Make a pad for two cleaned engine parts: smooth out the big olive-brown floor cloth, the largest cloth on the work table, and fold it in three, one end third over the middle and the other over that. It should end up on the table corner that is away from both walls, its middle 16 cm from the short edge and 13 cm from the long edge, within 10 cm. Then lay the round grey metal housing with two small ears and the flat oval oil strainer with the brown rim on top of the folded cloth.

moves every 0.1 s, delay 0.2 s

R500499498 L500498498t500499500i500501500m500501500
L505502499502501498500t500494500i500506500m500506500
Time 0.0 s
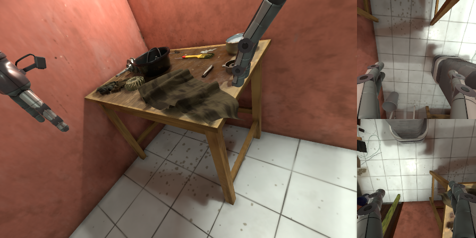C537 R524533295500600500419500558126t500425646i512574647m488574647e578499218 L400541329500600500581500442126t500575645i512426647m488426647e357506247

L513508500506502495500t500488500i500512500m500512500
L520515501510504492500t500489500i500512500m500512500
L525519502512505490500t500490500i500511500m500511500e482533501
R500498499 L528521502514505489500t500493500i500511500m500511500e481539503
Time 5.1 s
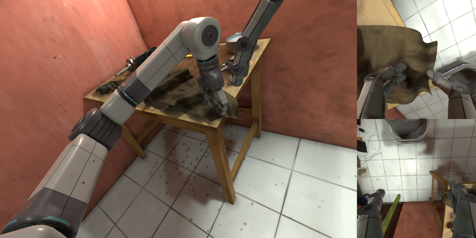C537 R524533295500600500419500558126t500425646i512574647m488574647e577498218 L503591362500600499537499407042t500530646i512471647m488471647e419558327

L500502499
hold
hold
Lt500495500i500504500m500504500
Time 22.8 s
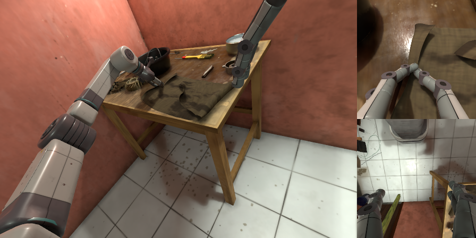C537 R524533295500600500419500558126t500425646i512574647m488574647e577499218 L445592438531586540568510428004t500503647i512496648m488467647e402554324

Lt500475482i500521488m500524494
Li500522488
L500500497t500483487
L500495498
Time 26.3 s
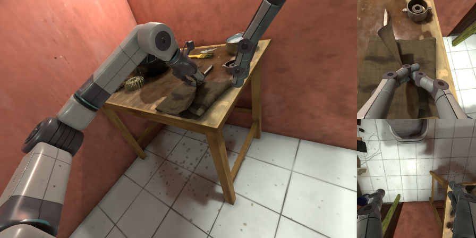C537 R524533295500600500419500558126t500425646i512574647m488574647e577498218 L495578386535587535570501429000t500494642i512499646m488480645e395552321

L514515485
L511511488
L509508491
L505504494
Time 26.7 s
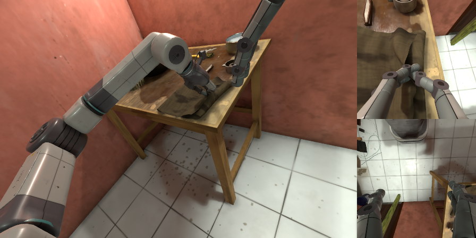C537 R524533295500600500419500558126t500425646i512574647m488574647e577498218 L502585379535587535570501429000t500494642i512499646m488480645e396553321

hold
hold
hold
hold
hold
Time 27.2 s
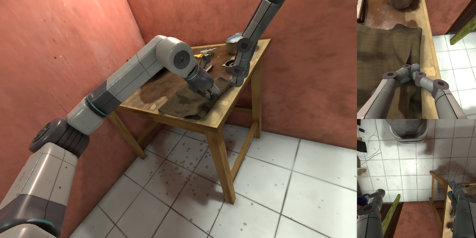C537 R524533295500600500419500558126t500425646i512574647m488574647e577498218 L503587377535587535570501429000t500494642i512499646m488480645e397554322

hold
L500498500
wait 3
L500497498t500501500i500503498m500497501
L500496498t500526507i500479504m500482503
L501494498t500554506i500454503m500467502
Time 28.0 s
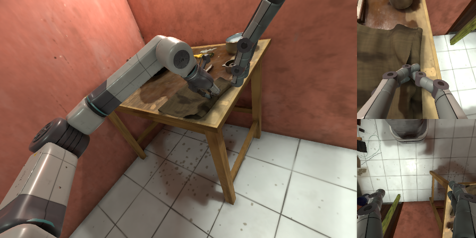C537 R524533295500600500419500558126t500425646i512574647m488574647e577498218 L503587378535587535570501429000t500494642i512499646m488480645e397554322

L502492498t500559505i500447502m500465501
L504489498t500540499m500476499
L506486499t500522496i500477496
L509481502501499499500
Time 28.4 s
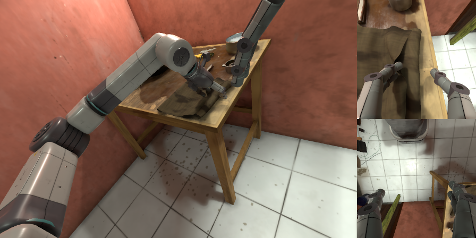C537 R524533295500600500419500558126t500425646i512574647m488574647e577498218 L504585377535587535570501429076t500546649i512457650m488448648e397554322

L512478506501498499500
L515479514502495499500
L517482521504491499500
L518489526506488498500
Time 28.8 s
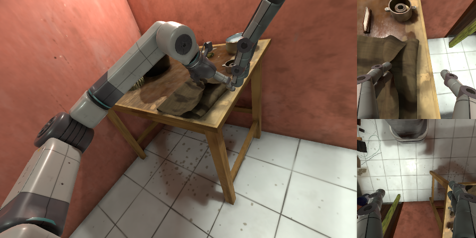C537 R524533295500600500419500558126t500425646i512574647m488574647e577498218 L508578379535586536572500430101t500560646i512441646m488441647e402552323

L519493531507486497500
L519497532508484497500
L520498534509483497500e535494505
L520498533509483497500
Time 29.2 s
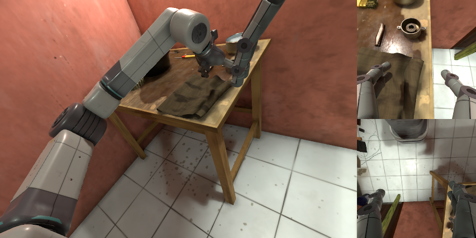C537 R524533295500600500419500558126t500425646i512574647m488574647e577498218 L515575392530582549583503444102t500560645i512441646m488441647e412550326

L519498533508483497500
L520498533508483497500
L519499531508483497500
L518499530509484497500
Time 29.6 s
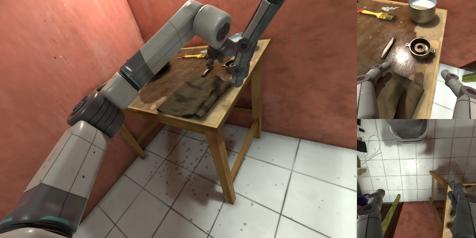C537 R524533295500600500419500558126t500425646i512574647m488574647e577498218 L524575407519575564594504467102t500560645i512441646m488441647e427547328

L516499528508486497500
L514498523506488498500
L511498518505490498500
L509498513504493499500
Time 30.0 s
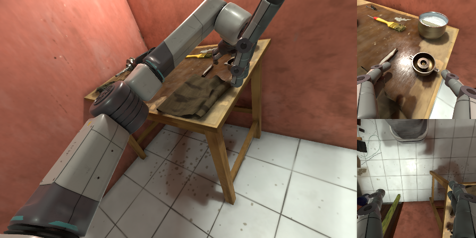C537 R524533295500600500419500558126t500425646i512574647m488574647e577498218 L531575420507567574599502489102t500560645i512441646m488441647e445545326

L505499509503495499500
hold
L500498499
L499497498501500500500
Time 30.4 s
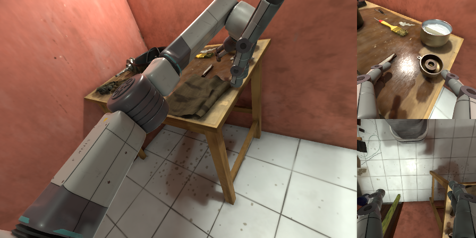C537 R524533295500600500419500558126t500425646i512574647m488574647e577498218 L534575426501564577600501499102t500560645i512441646m488441647e459543321

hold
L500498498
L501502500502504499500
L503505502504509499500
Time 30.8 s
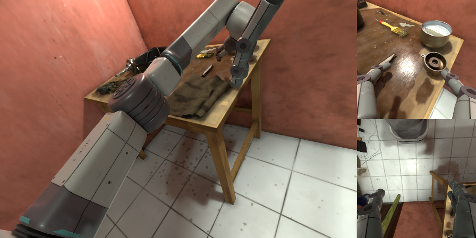C537 R524533295500600500419500558126t500425646i512574647m488574647e577498218 L534575426500563577600501499102t500560645i512441646m488441647e460543321

L504508504505512499500
L506509505506514498500
L507510506506515498500
L507510506506516498500
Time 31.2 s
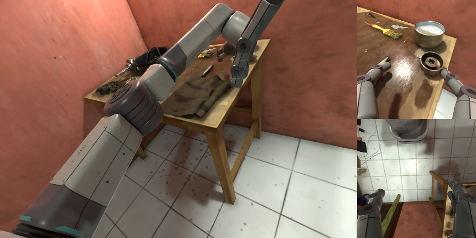C537 R524533295500600500419500558126t500425646i512574647m488574647e577498218 L537578428512559580599500486102t500560645i512441646m488441647e455546323

L507510506507517498500
L506510507507516498500
L507510507506515498500
L507509506506514498500
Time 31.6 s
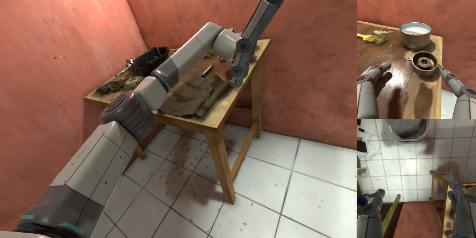C537 R524533295500600500419500558126t500425646i512574647m488574647e577498218 L540583432532551580593499463102t500560645i512441646m488441647e447552326

L506509506505512498500
L505506506504509498500
L506505506503507498500
L504505505502506499500
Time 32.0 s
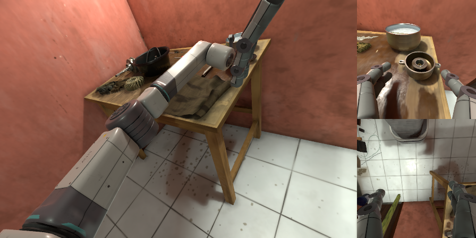C537 R524533295500600500419500558126t500425646i512574647m488574647e577498218 L544587436548544576584500446102t500560645i512441646m488441647e446558325

L503504504502505499500
L502503503502504499500
L502502501502504499500
L501502499
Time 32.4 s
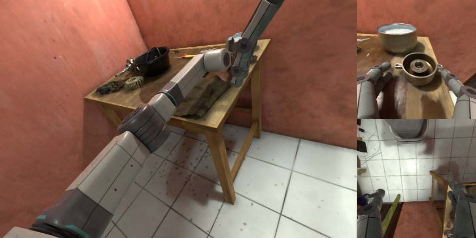C537 R524533295500600500419500558126t500425646i512574647m488574647e577498218 L546590439555541573580500440102t500560645i512441646m488441647e453562323

L499501497501501500500
hold
hold
hold
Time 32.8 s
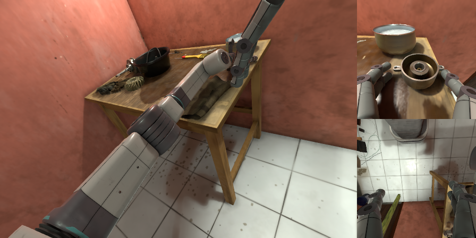C537 R524533295500600500419500558126t500425646i512574647m488574647e577498218 L547591441558539572578501437102t500560645i512441646m488441647e459563321

L498499494t500494500i500504500m500503500
L498498494t500492500i500506500m500505500
Li500506500
Lt500498500i500506500m500506500
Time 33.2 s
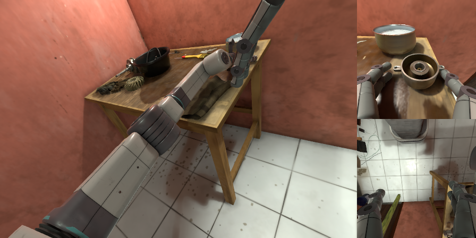C537 R524533295500600500419500558126t500425646i512574647m488574647e577498218 L547591441557539572578501437098t500557645i512442646m488441646e459563321

Lt500505500i500506500m500506500
Li500506500m500506500
Li500501501m500507501
L499498493m500507501
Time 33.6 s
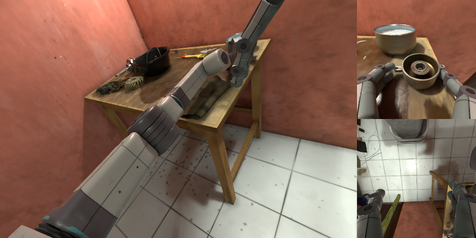C537 R524533295500600500419500558126t500425646i512574647m488574647e577498218 L547591441557539572578501437092t500556646i512449646m488444646e459563321

Lm500507501
hold
Li500499500m500506500
hold
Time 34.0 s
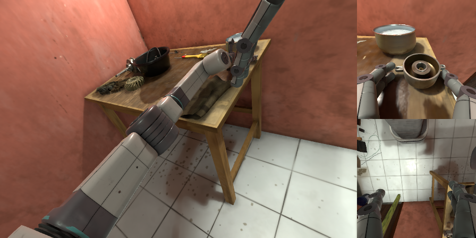C537 R524533295500600500419500558126t500425646i512574647m488574647e577498218 L547591441558539572578501437093t500558645i512449647m488448646e458564321

hold
Lm500506500
hold
Lm500506501
Lm500506501
hold
L499498494
Lm500505500
L499495494
L499493495m500505500
L499493495m500505500
Lm500505500
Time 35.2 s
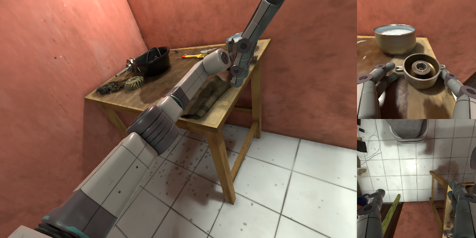C537 R524533295500600500419500558126t500425646i512574647m488574647e577498218 L547591441557540572578501437090t500559645i512448647m488454647e458563321

Lm500505500
Lm500505500
Lm500505500
Lm500505500
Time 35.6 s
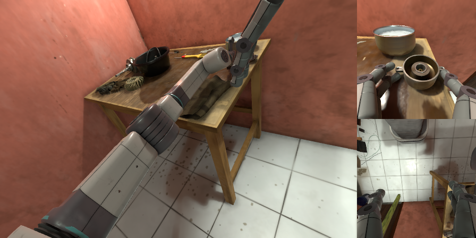C537 R524533295500600500419500558126t500425646i512574647m488574647e577498218 L547590441558540571578500437088t500559645i512448647m488459647e459563321

Lm500505500
Lm500505500
Lm500505500
Lm500505500
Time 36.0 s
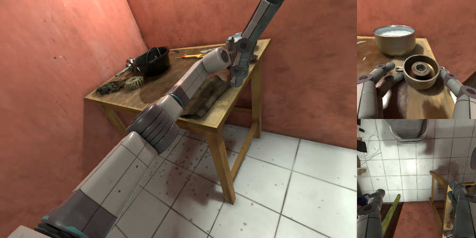C537 R524533295500600500419500558126t500425646i512574647m488574647e577498218 L547590441558540571578500437085t500559645i512448647m488465647e458563321

Lt500488500i500503500m500503499
Lt500475500i500513500m500511498
Lt500465496i500522498m500519494
Lt500467495i500522498m500526492
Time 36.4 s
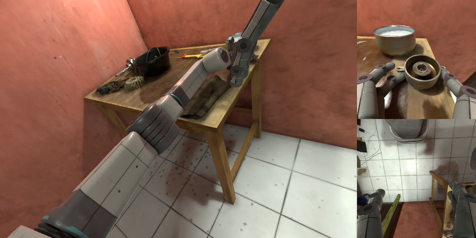C537 R524533295500600500419500558126t500425646i512574647m488574647e577498218 L547590441558540571578500437080t500556645i512449647m488469647e458563321

Lt500483500i500512500m500512501
Lt500482502i500509503m500512501
Lt500484503
Lm500514499
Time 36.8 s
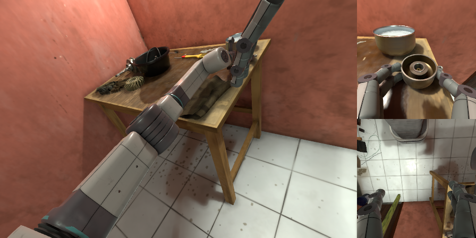C537 R524533295500600500419500558126t500425646i512574647m488574647e577498218 L547590441558540571578501437067t500547646i512461647m488465647e459563321

L498498495i500511500m500515499
Lt500484500
Lt500483501m500514500
hold
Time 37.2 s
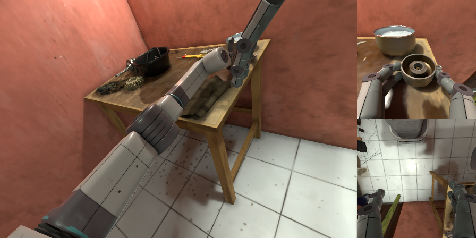C537 R524533295500600500419500558126t500425646i512574647m488574647e577498218 L547590441558540572578501437067t500546649i512461650m488464650e459563321

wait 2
L496490493
L494483492
L491475490
L488472487
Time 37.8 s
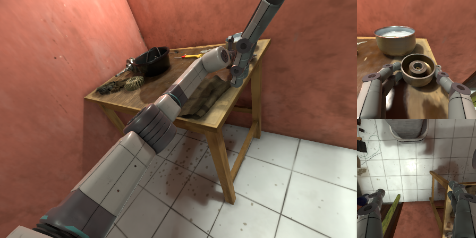C537 R524533295500600500419500558126t500425646i512574647m488574647e577498218 L546588441557540572578501437067t500545650i512460650m488463651e457563322

L481473483
L475477478
L468483473
L463486470
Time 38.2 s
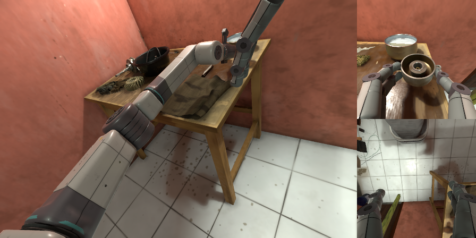C537 R524533295500600500419500558126t500425646i512574647m488574647e577498217 L540578436557540572578501437067t500545650i512460650m488463651e442560326

L459490468500502500500
L460493468
L458496467499502500500
L460498468499503500500
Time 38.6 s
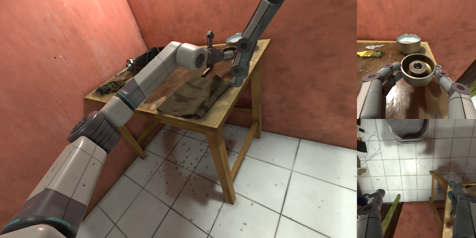C537 R524533295500600500419500558126t500425646i512574647m488574647e577498217 L524574424558539571577501437067t500545650i512460650m488463651e417560326

L459500469
L460502469500502500500
L463504471500502500500
L466508474500502500500
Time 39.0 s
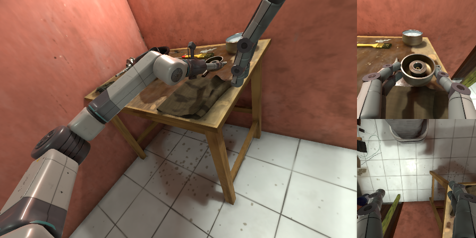C537 R524533295500600500419500558126t500425646i512574647m488574647e577498218 L506575412560540570576500435067t500545650i512460650m488463651e394559320

L471512478
L476515481
L483515485
L488515490
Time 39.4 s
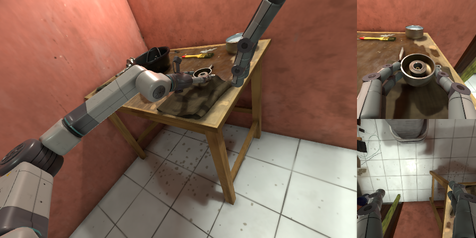C537 R524533295500600500419500558126t500425646i512574647m488574647e577498218 L493579402561540569575501433067t500545650i512460650m488463651e378558311

L493513494
L497511496
L500508497
L500505498
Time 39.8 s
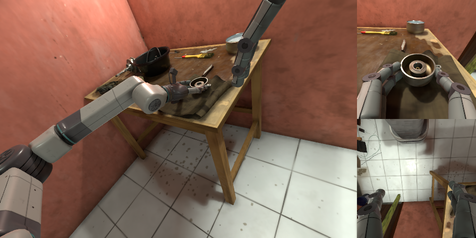C537 R524533295500600500419500558126t500425646i512574647m488574647e577499218 L488586398561540568574500433067t500545650i512460650m488463651e373557307

L500501499
hold
hold
Lt500496496i500493496m500496496
L500499498t500509494i500486495m500481494
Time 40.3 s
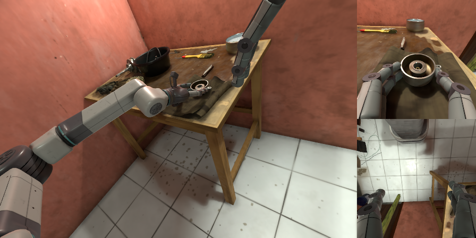C537 R524533295500600500419500558126t500425646i512574647m488574647e577499218 L488589398561540568574501433067t500545650i512460650m488463651e373557307

L499498498t500513493i500482495m500477493
L499495497t500513496i500488498m500482496
L498492495t500505499i500496500m500494499
L497490494t500500501i500501501m500501501
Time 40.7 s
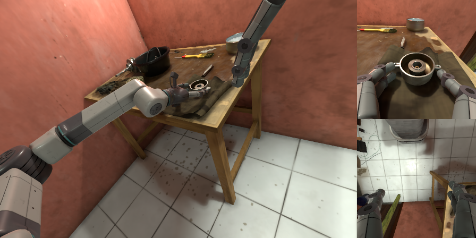C537 R524533295500600500419500558126t500425646i512574647m488574647e577499218 L487589398561540568574500433091t500554644i512446646m488446646e372557306

L496486493498500501500t500499502m500503502
L496481493496499503500
L499474496494498505500m500502501
L502470500492498506500
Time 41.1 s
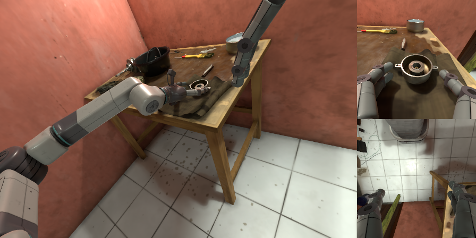C537 R524533295500600500419500558126t500425646i512574647m488574647e577499218 L486585396561542568575500433095t500556645i512445646m488444646e371556305

L505470504494499505500e516498514
L505475505497500503500
L503483503t500499500
hold
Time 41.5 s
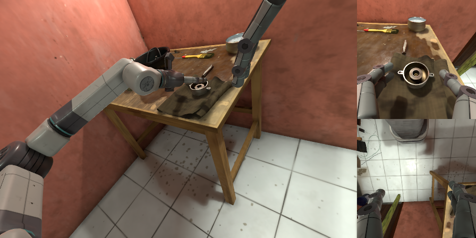C537 R524533295500600500419500558126t500425646i512574647m488574647e577499218 L487574397556552565576500435094t500556646i512445646m488445647e374555308

hold
L500498499
L501498501t500498500i500504500m500503500
L504500509499499502500t500492500i500509500m500508500
L508502519498498505500t500489500i500513500m500512500
